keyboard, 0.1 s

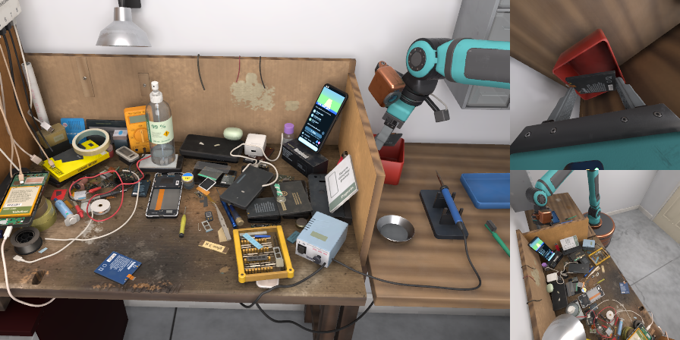R 314 640 949, -25 96 15, -52 -1 -85, 72. Camera 745, 0 62 79, 100 -1 0

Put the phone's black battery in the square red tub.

> f10 x9
